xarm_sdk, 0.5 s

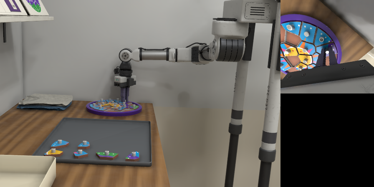R 591 -452 776, 0 0 -100, -74 -67 0, 12. Base. Camera 730 1363 1184, -12 -97 -20, -99 11 4
arm.set_servo_cartesian([591.0, -452.1, 775.9, 179.8, -0.1, -47.9])
arm.set_gripper_position(89)
base.move(0.0, 0.0, 0.0)

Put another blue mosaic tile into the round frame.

arm.set_servo_cartesian([590.9, -452.2, 775.2, 180.0, -0.2, -47.9])
arm.set_gripper_position(198)
